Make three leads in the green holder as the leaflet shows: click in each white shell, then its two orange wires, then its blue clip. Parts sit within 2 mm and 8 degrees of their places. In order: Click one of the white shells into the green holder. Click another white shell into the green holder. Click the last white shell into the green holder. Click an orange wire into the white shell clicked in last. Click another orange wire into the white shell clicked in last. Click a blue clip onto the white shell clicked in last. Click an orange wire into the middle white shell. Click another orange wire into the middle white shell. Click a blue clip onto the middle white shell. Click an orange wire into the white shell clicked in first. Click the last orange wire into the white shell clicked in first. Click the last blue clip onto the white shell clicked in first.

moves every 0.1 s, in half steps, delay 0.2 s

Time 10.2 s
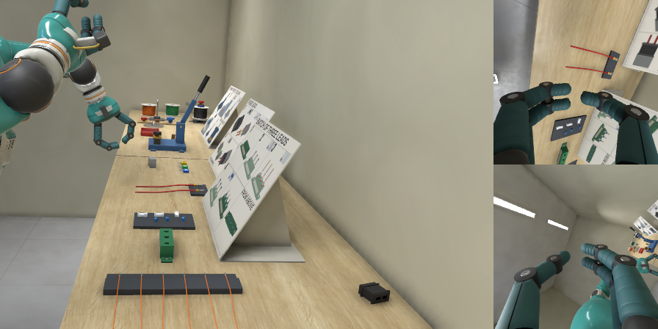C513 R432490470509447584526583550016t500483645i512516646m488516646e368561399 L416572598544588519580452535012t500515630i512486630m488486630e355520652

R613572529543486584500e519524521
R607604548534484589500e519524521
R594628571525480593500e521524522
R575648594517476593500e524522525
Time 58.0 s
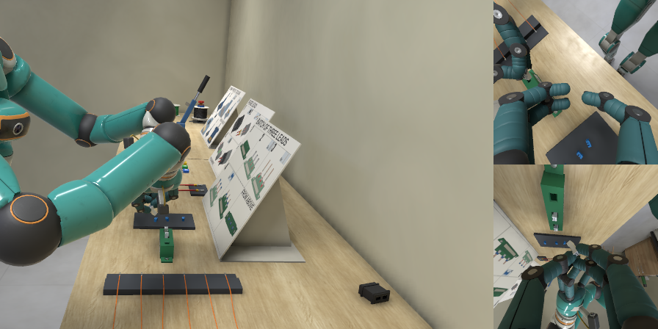C513 R455583500475571566406500465000t500492645i512508647m488503644e433561398 L443588517489584447421525556015t500517630i512485630m488485631e394563592

R538524485477550535500 L509518474517552454500
R520530491478550534500 L509520476520554457500
R508530496482544529500 L510520475520554460500
R503524500486532520500 L509518476521554461500
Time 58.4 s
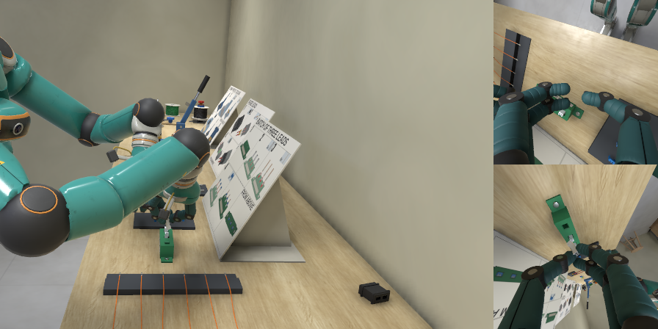C513 R465588496478577560405470503000t500492645i512508647m488503644e436558400 L446592513501591459460538583015t500517630i512485630m488485631e397562590

R500514500491518511500 L509518476525554463500
L509520476526556465500
L509520476528554469500
L509518476528552471500
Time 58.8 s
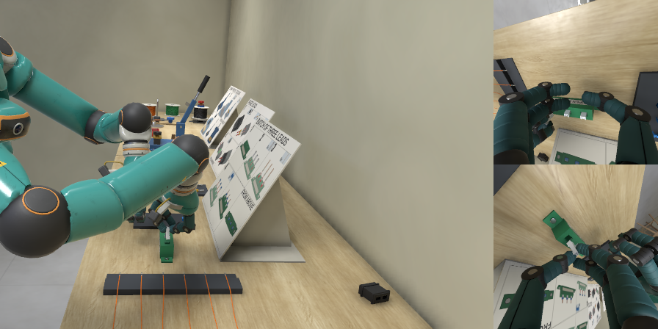C513 R465593495480580557412460526000t500492645i512508647m488503644e435559401 L448597508514595473508527596015t500517630i512485630m488485631e402559587

L505514481523542478500
L504510488517528485500
L502504494511516493500
L501502498
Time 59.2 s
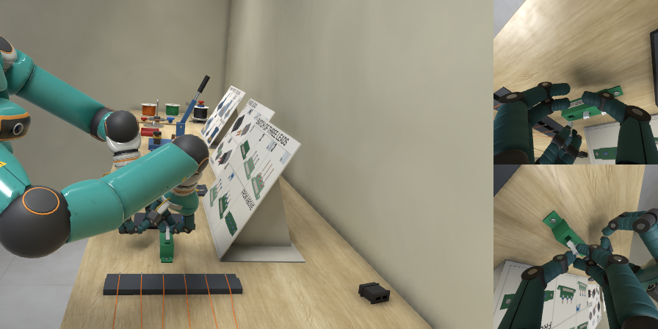C513 R465593495480580557412460526000t500492645i512508647m488503644e435559401 L450600504524596483542506591015t500517630i512485630m488485631e408556582

hold
hold
R500504500502504504500
R502510501502506507500t500506498i500490496
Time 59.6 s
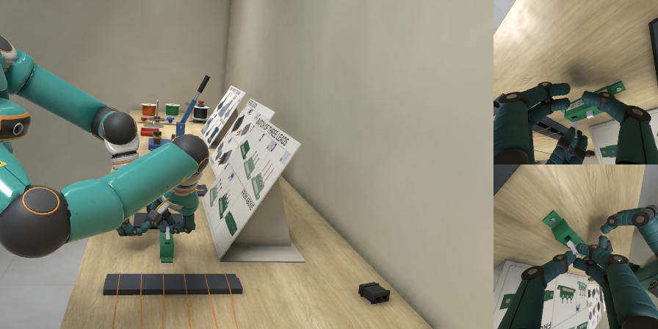C513 R465593495480580557412460525000t500492645i512508647m488503644e435559401 L450601503526596486548500588015t500517630i512485630m488485631e409555581

R502514501502504507500
R500514500501502506500 L500500500
R500514500499502502500
R500512500
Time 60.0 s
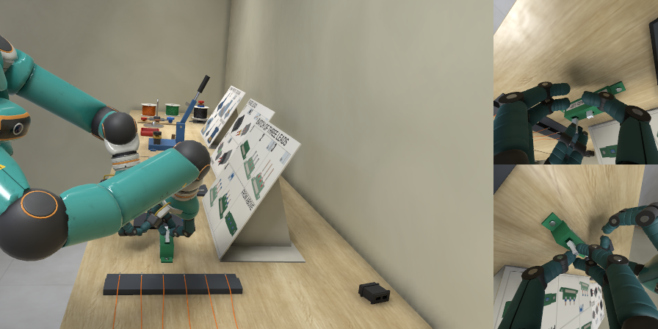C513 R465595496479578559414456527000t500492645i512508647m488503644e435560401 L450601503526596486548500588015t500517630i512485630m488485631e409555581

R498510499
R498508499
R500504500
hold
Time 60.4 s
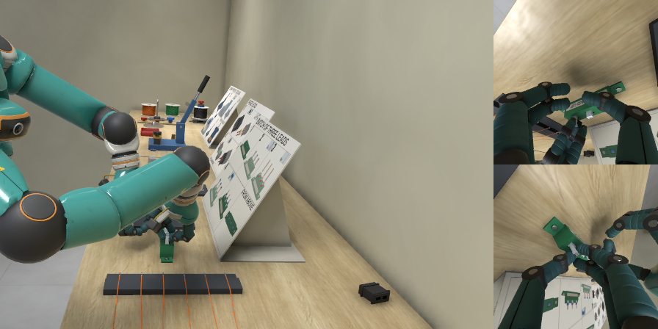C513 R465597496479578558415456528000t500492645i512508647m488503644e434561401 L450601503526596486548500588015t500517630i512485630m488485631e409555581

hold
Rt500504498i500492497
Rt500501499i500497499
Rt500499500i500501500m500501500
Rt500498500i500502500m500503500
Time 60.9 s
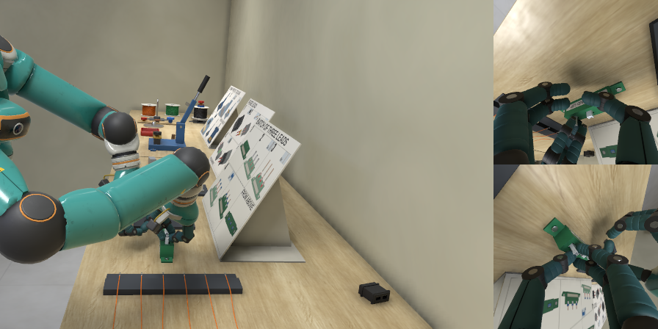C513 R465598496479578558415456528000t500492645i512509647m488503644e434561401 L450601503526596486548500588015t500517630i512485630m488485631e409555581

Rt500497500i500503499m500504500
Rt500495500i500504499m500505500
Rt500491500i500507499m500509501
Rt500490501i500505500m500509502
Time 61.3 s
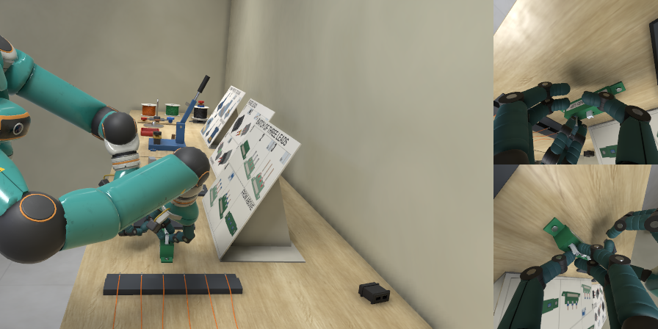C513 R465598496479578558415456528001t500490645i512511647m488505644e434561401 L450601503526596486548500588015t500517630i512485630m488485631e409555581

Rt500490502
Rt500491502m500504501
Rt500491502
R501498498t500491502
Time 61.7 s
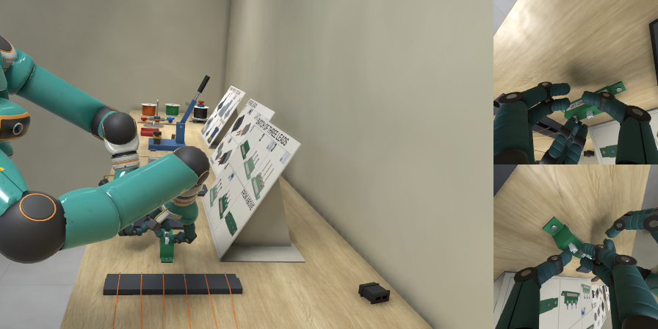C513 R465597496479578559415456528012t500486644i512516646m488514646e434561401 L450601503526596486548500588015t500517630i512485630m488485631e409555581

R504492498t500491503
R508492499t500496502m500501500
R513494500t500504500
R514498499t500506499
R514500499
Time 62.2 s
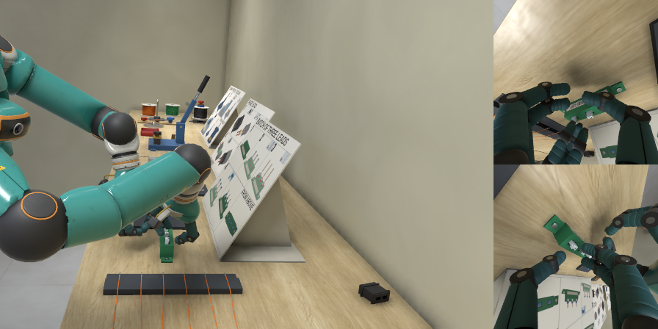C513 R466596496479578558415456529022t500476646i512516646m488515646e435560401 L450601503526596486548500588015t500517630i512485630m488485631e409555581

R510502500
hold
R500500500t500501500
hold
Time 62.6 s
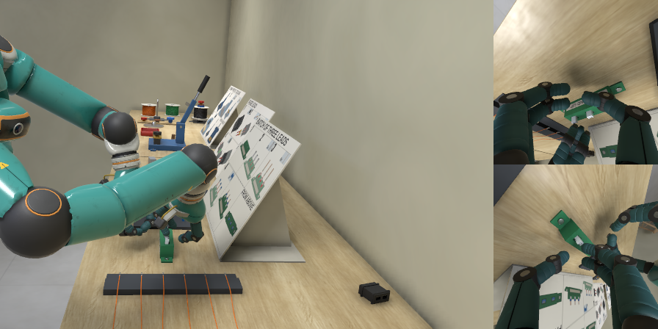C513 R469596495479578558415456528017t500482645i512516646m488516646e436560403 L450601503526596486548500588015t500517630i512485630m488485631e409555581

hold
R503506500
R504510501
R504514501
R503516500i500499500
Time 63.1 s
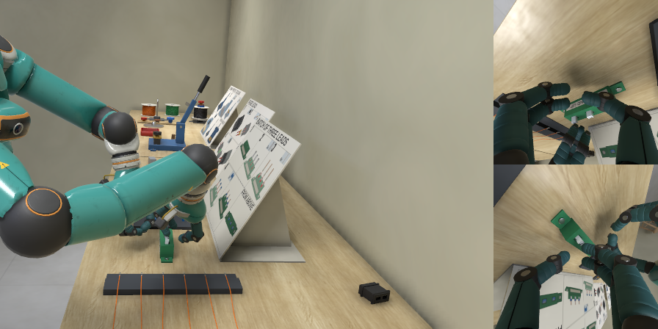C513 R469596495479578558415456528016t500483645i512516646m488516646e436560403 L450601503526596486548500588015t500517630i512485630m488485631e409555581

R500520500
R497524500i500496500
Ri500495500
Ri500494500
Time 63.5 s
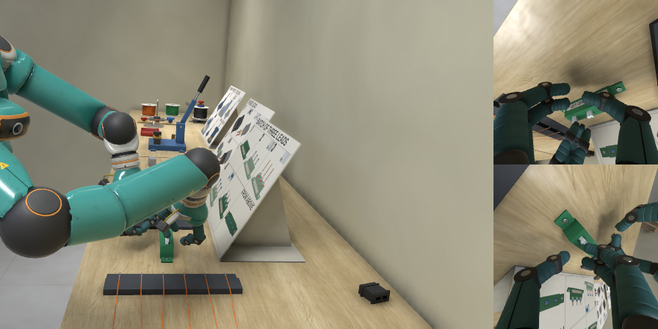C513 R470597495479578559415456528018t500483645i512519646m488516646e435560403 L450601503526596486548500588015t500517630i512485630m488485631e409555581

Ri500493501
Ri500492501
hold
R497514503491502498500i500491500
R497504500485504496500i500491500
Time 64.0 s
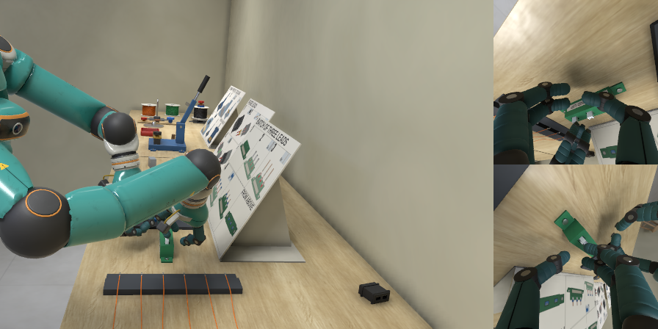C513 R470597495478577559415455528018t500483645i512519647m488516646e435560403 L450601503526596486548500588015t500517630i512485630m488485631e409555581

R489490491475506493500
R479476475465510492500i500491499
R459468449464512491500i500495499
R441474427464510491500i500503499
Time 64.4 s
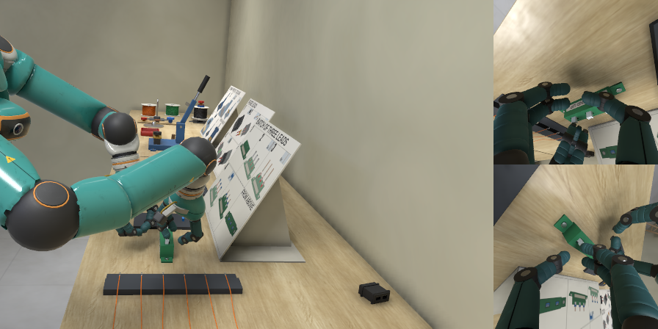C513 R469597494481584551415459534015t500483645i512515648m488516646e437558404 L450601503526596486548500588015t500517630i512485630m488485631e409555581

R435492419462510493500i500505500
R438508421462512493500i500505500
R441520427462512493500
R446526433465510492500i500502500
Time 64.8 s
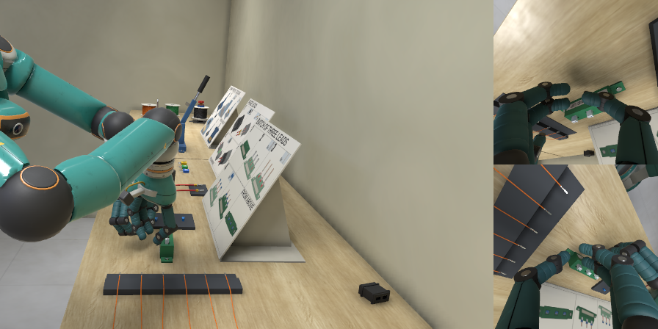C513 R458592480491596527417478550014t500483645i512513646m488516646e438551395 L450601503526596486548500588015t500517630i512485630m488485631e409555581

R459522449474508494500
R471516466481506498500
R485510483488502498500
hold
